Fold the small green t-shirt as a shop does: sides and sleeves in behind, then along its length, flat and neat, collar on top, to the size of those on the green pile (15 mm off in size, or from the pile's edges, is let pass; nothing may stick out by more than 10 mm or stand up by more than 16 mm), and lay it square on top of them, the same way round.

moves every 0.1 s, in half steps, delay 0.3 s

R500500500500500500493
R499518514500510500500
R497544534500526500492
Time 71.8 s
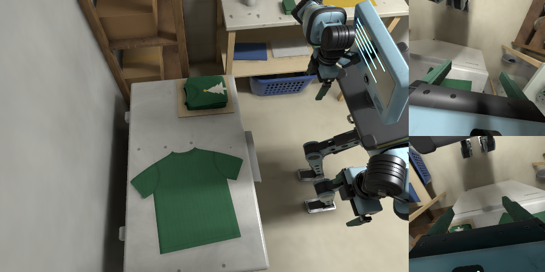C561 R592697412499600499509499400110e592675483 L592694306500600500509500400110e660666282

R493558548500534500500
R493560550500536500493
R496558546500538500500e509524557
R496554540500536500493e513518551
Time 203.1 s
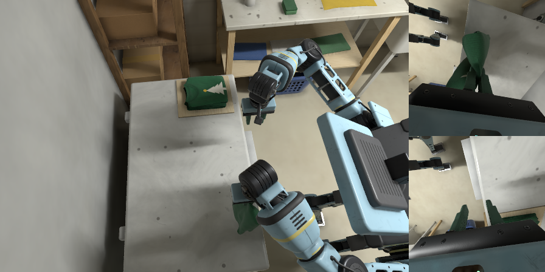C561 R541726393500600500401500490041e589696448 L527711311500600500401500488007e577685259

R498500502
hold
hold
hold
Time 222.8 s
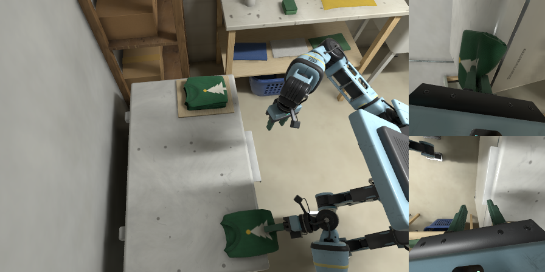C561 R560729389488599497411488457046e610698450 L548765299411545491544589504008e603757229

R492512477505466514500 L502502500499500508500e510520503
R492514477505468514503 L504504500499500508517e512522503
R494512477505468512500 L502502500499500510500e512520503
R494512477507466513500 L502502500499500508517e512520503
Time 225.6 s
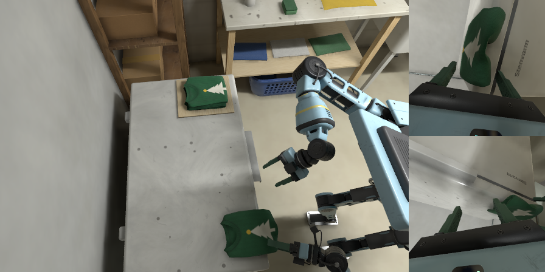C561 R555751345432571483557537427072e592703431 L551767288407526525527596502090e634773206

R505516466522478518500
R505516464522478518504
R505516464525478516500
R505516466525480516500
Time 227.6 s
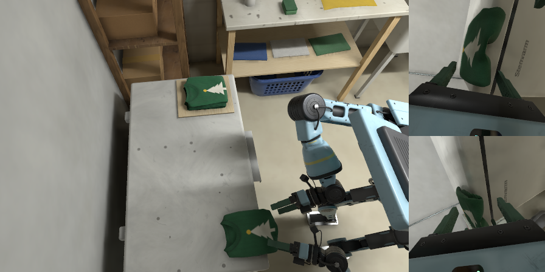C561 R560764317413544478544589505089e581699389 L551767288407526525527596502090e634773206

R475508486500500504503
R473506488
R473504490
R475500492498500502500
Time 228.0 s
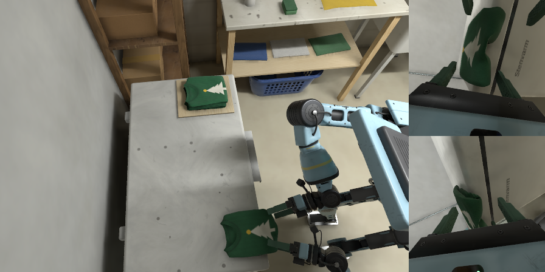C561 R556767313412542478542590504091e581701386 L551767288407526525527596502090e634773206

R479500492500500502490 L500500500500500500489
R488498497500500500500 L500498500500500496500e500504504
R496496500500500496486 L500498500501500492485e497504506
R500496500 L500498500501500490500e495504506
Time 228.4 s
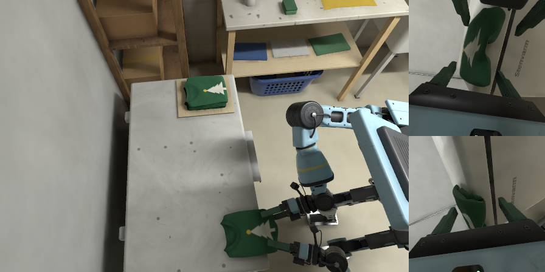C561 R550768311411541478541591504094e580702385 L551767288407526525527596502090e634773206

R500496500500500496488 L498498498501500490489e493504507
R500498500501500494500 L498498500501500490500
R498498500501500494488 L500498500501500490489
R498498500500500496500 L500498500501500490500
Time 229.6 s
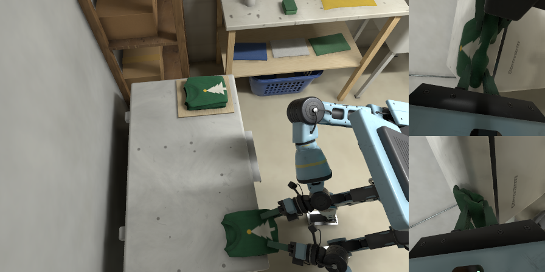C561 R548766310415548478548587505028e581700387 L551766287414544526546589504025e628771208

R500500500500500498490 L500500500500500500490
hold
R498500500500500500497 L500500500500500500497
hold
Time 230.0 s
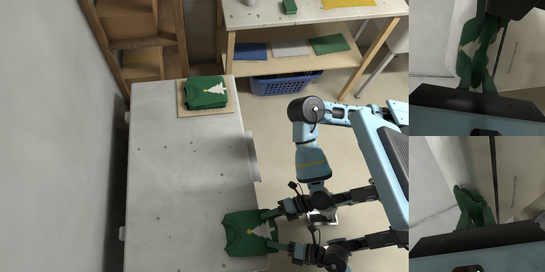C561 R548766310416549478549587505023e581700388 L551766287415546526549587505022e628770208

hold
R500500500500500500494 L500500500500500500494
R500500500500500500494 L500500500500500500494
R500500500500500500495
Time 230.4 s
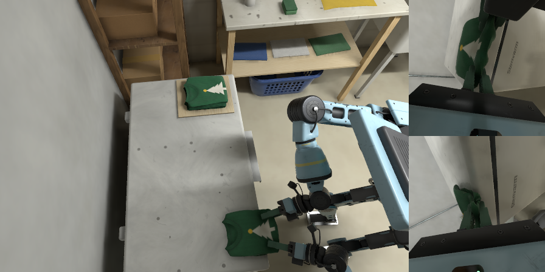C561 R548766310416549478550587505012e581699388 L551766287415546526549587505011e628770209

R500502500500500500495
hold
hold
R498500500
hold
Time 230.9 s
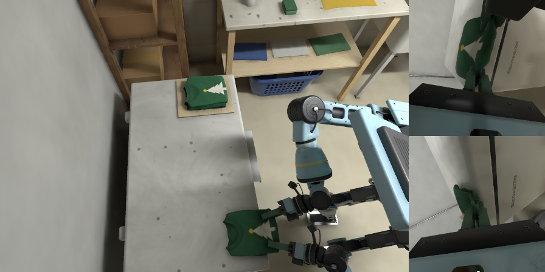C561 R548766310416549478550587505009e581699388 L551766287415546526548587505008e628770208

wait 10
R494490499 L494488499
R490478499500500502500 L490476499
R488472499 L488470499
R488468499500500502500 L488470499e482480500
R486466499 L486468499e482478500
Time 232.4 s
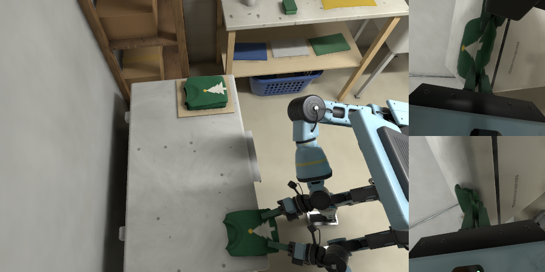C561 R547764310416549478549587505009e581699388 L550764287415546526548587505008e627770209

R484466499500500502500 L484466497500500502500e482482502
R482464498 L482464498e480482504
R480462498498500504500 L480462498500500502500
R478460498 L478460500500500504500
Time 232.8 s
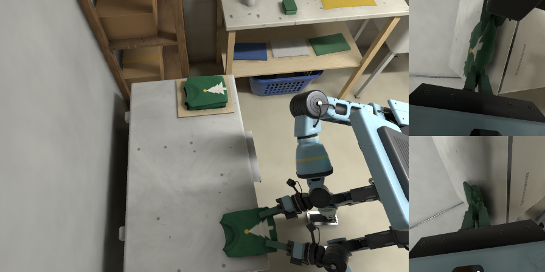C561 R545757310415548478548587505009e583695390 L547757287415546526548587505008e623766209

R476460498500498504500 L476462500500500504500
R474460500 L474460498500500504500
R474460500500500504500 L474460498500500504500
R472458497499500506500 L474458500500500504500e479476508
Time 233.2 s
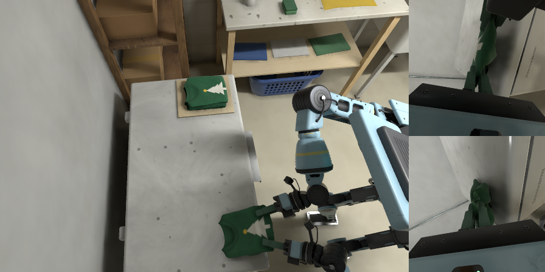C561 R540748310414546478546589504009e584691392 L542749287414544526546588504008e619762211

R472460497 L472458499500500504500e479474508
R470460499500500504500 L470460499500500504500e479478510
R470460499500500504500 L470462499500500504500e481480512
R470462499500500504500 L470460499500500504500e481478512
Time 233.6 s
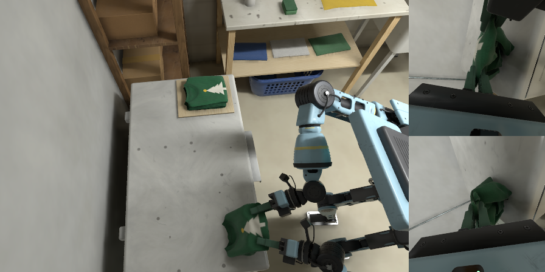C561 R534739309413543477543590505009e586688394 L536739286413542526544590504008e614758213

R470462499500500504500 L470460497499500506500e483478511
R470462499500500504500 L470464499
R470462499500500504500 L470464499500500504500
R472464499500500504500 L472464499
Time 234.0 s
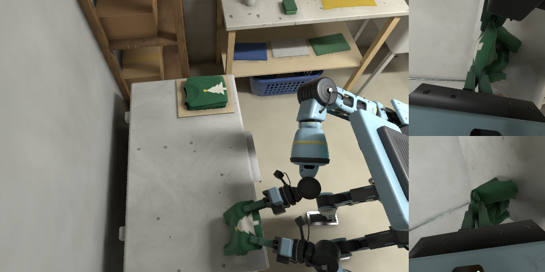C561 R527731309412541477541591504009e587685395 L529731286412539526541591504008e609752215

R474466500 L474466500500500504500
R476468500500500502500 L474466500
R476468500498500504500e507488495 L476468500
R478470500e513478491 L480470500500500502500
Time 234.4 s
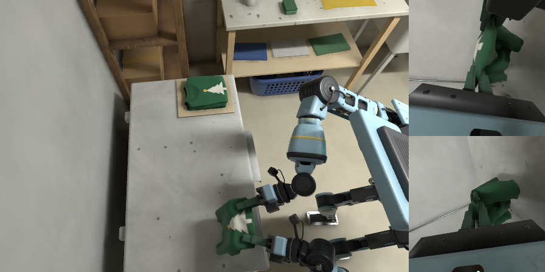C561 R521723309411539477539592504009e588683394 L523723286411537526539592504008e605748218

R480472500e519470486 L480472500
R482474500e520470484 L482474500
R484476501500500502500e518474484 L484480501500498502500
R490486501e511484489 L490488499
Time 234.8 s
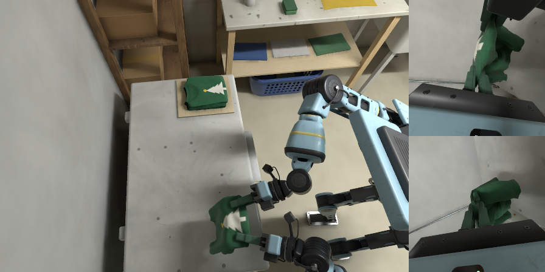C561 R515716309410537477538593503009e590680393 L518716286410536526538592503008e602744221

hold
R500500500
hold
hold
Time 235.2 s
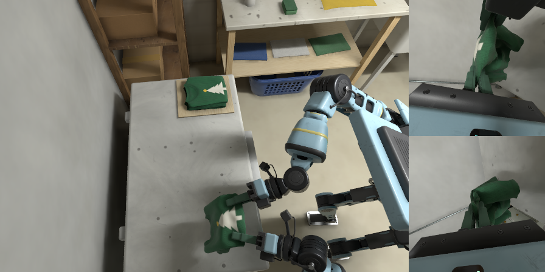C561 R513712309410537477537593503009e594675390 L515712286410535525537593504008e600741223

hold
hold
hold
hold
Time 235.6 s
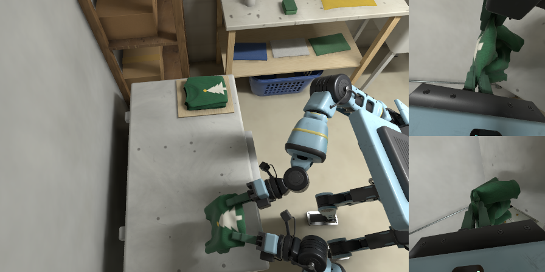C561 R513712309410537477537593503009e594675390 L515712286410535525537593504008e600741223

hold
hold
hold
E500498
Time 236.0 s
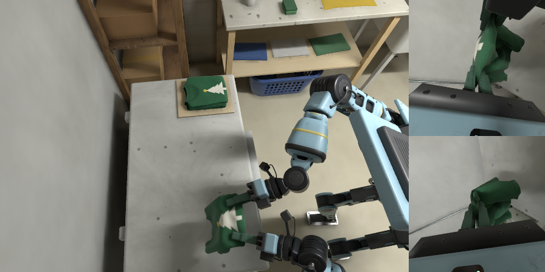C561 R513712309410537477537593503009e594675390 L515712286410535525537593504008e600741223

E500484
E500460
E500439
E500436
E500454
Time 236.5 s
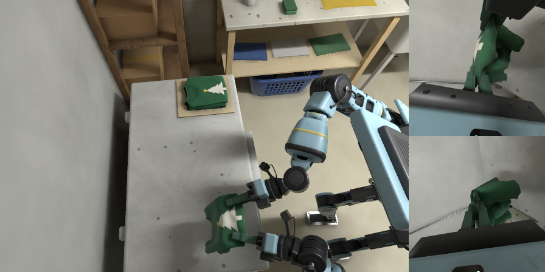C561 R513712309410537477537593503009e594675390 L515712286410535525537593504008e600741223

hold
hold
hold
hold
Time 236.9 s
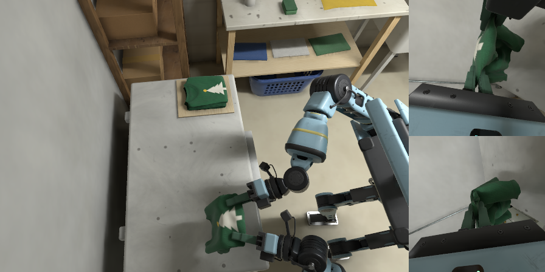C561 R513712309410537477537593503009e594675390 L515712286410535525537593504008e600741223

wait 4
R500500500500500500508
hold
R500500500500500500508
hold
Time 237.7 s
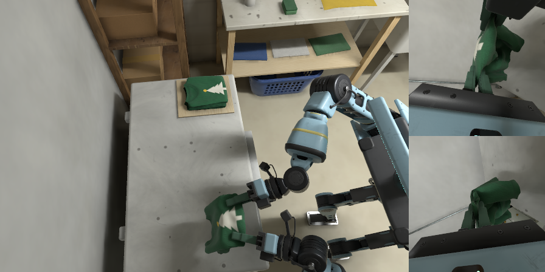C561 R513712309410537477537593503009e594675390 L515712286410535525537593504008e600741223

L500498498
R500500502
R500500504 L500500496
R500500504 L500500496
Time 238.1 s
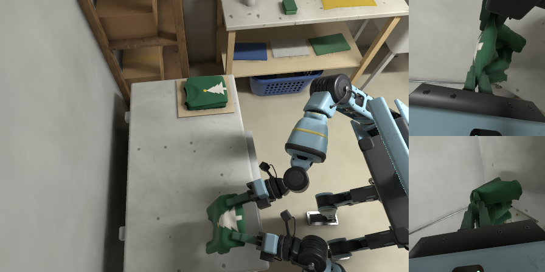C561 R513712309410537477537593503011e594675390 L515712286410535525537593504008e600741223

R500500504 L500500496
R500500504 L500500496
R500500504 L500500496
R500500504 L500500496
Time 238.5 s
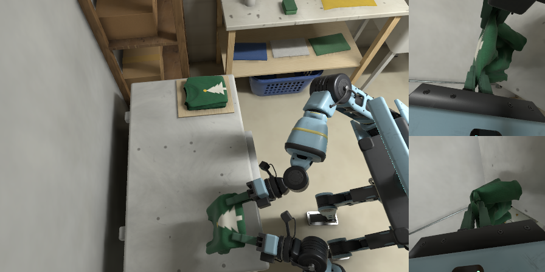C561 R513712310410537477537593504011e594675391 L515712285410535525537593504008e601741223

hold
L500500498500500500500
R500498502
hold
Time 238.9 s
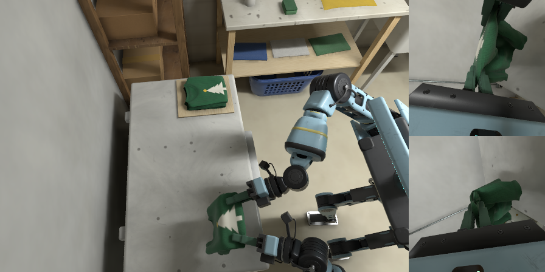C561 R513712310410537477537593504011e594675391 L515712285410535525537593504008e601741223

R500500502
hold
hold
hold
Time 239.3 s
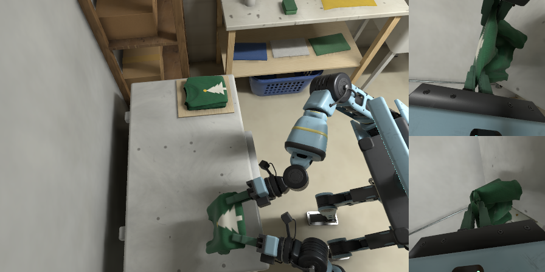C561 R513712310410537477537593504011e594675392 L515712285410535525537593504008e601741222

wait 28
R500500502
L500500496
R500500504
L500498496
R499498506 L500498496
L501500494
R499500506 L501500494
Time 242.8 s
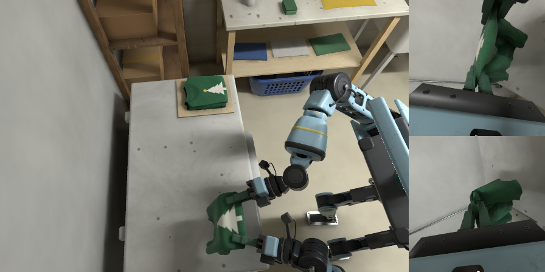C561 R513712311410537477537593504011e594675392 L515712284410535525537593504008e601741222

hold
hold
hold
hold
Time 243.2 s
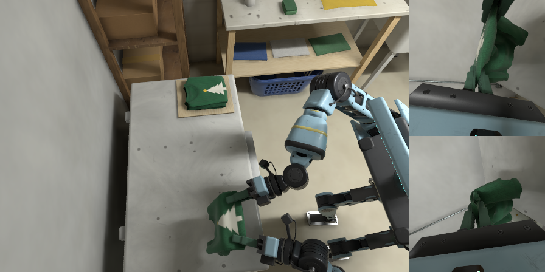C561 R513712311410537477537593504011e594675393 L515712284410535526537593504008e601741222

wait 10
B500499500
B501497500
L500500496 B501495500
R497500506 B501493500
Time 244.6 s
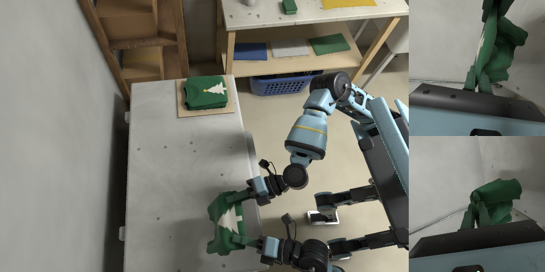C561 R513712311410537477537593504011e594675393 L515712284410535526537593504008e601741222

B501491500
L500498496 B501488500
B501486500
B501484500
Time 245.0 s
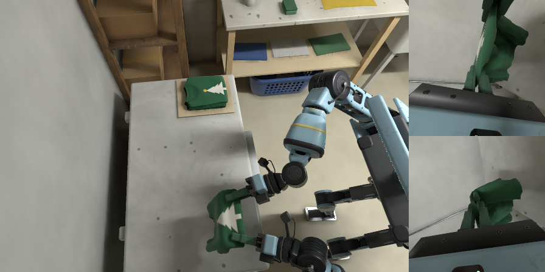C561 R512712313410537476537593504011e594675395 L515712286410535526537593504008e601741224

B501482500
B502480500
B502478500
B502476500
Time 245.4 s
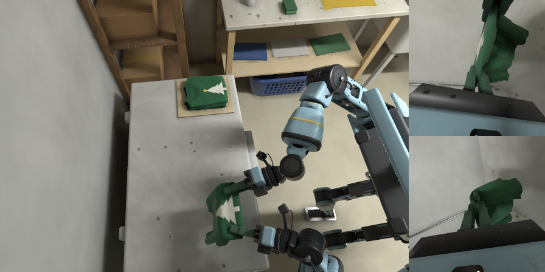C561 R511712319410537476537593504011e593675401 L514712292410535526537593504008e600741230

B503475500
B503473500
B503471500
B503470500
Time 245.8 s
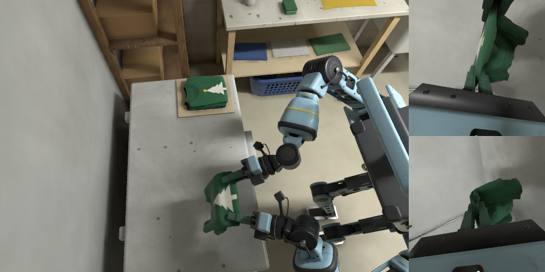C561 R509712329410537476537593504011e591675410 L512712301410535526537593504008e598741239

B503468499
B503467499
B503466500
B503465500
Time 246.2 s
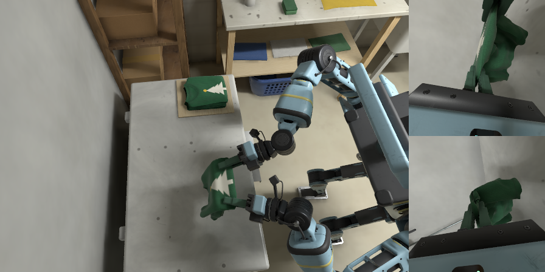C561 R507712341410537476537593504011e588675423 L510712314410535526537593504008e596741252

B503464500
B503463500
B504462500
B504462500
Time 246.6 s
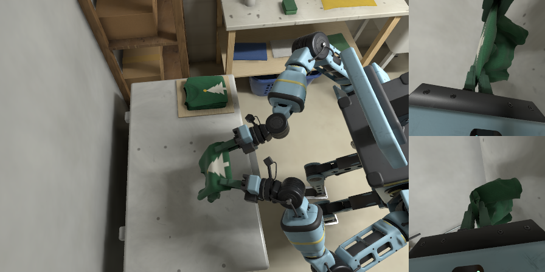C561 R504712356410537477537593504011e586675438 L507712329410535526537593504008e593741267

B504461500
B503460500
B503461500
B504461500
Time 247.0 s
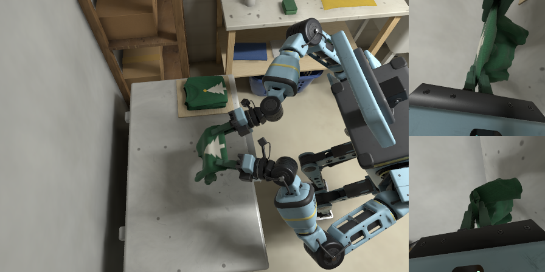C561 R501712373410537477537593504011e583675454 L504712346410535526537593503008e590741283

B504461500
B504460499
B503461499
B503462500
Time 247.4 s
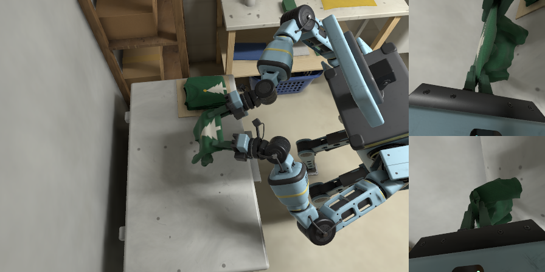C561 R498712391410537477537593504011e580675472 L501712363410535526537593503008e587741301

B504462500
B504462500
B503463500
B503465500
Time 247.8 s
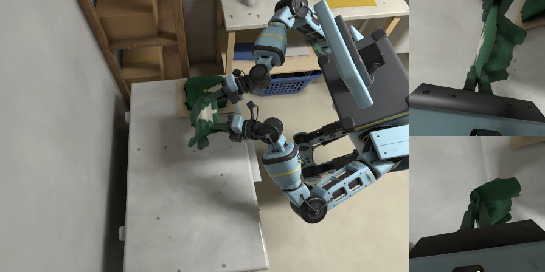C561 R495712408410537477537593503011e577675489 L498712381410535526537593503008e583741318

B503465500
B503466500
B503468500
B503470500
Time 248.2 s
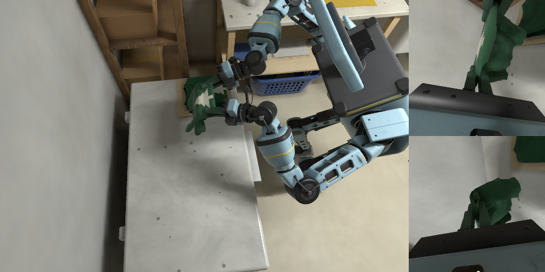C561 R492712424410537477537593503011e574675505 L495712397410535526537593503008e580741334

B503471500
B503472500
B503473500
B502475500
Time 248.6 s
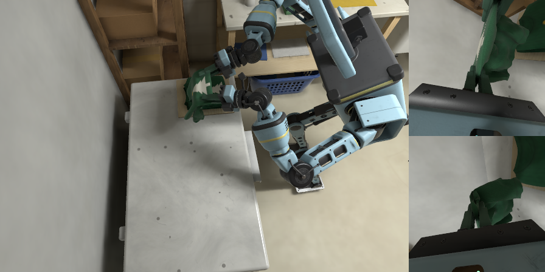C561 R489712440410537477537593503011e570675523 L492712413410535526537593503008e577741352

B502477500
B502479499
B502482499
B501484500
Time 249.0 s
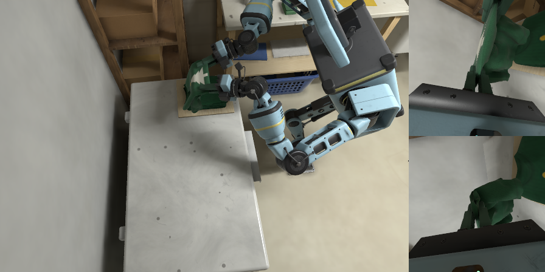C561 R487712451410537477537593503011e569675532 L490712423410535526537593503008e575741361

B501485500
B501487500
B501489500
B501492500
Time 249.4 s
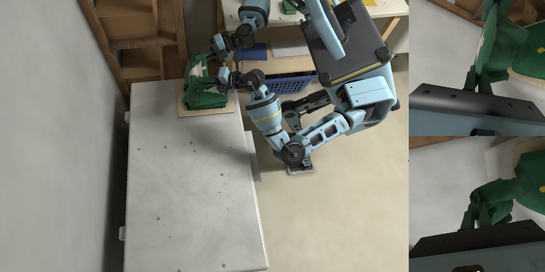C561 R485712459410537477537593503011e567675540 L488712432410535526537593503008e574741369

B501494500
B500496500
hold
hold
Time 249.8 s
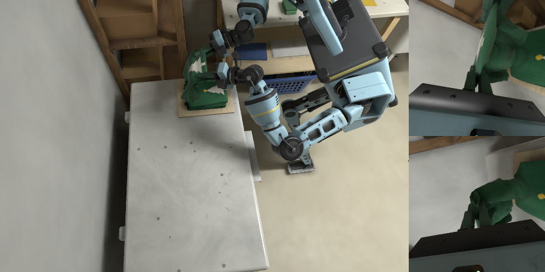C561 R485712464410537477537593503011e567675545 L487712437410535526537593503008e573741374

hold
hold
hold
hold
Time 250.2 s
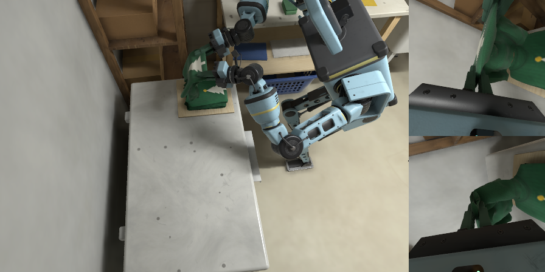C561 R485712465410537477537593503011e567675546 L487712438410535526537593503008e573741375

hold
R500500500500500500500 L500500500500500500500
hold
hold
hold
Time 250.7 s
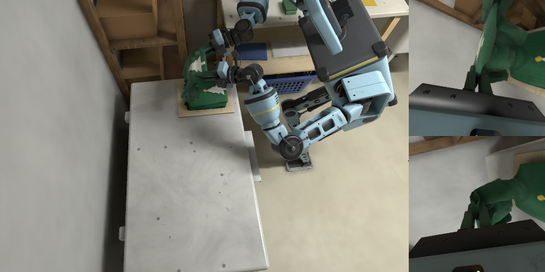C561 R485712465410537477537593503011e567675546 L487712437410535526537593503008e573741375

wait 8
R490502503e501498494 L490502499
R480504502e503496488 L480504502500498500500
R476506504e501498486 L476506502
R476508504e499502490 L476508502
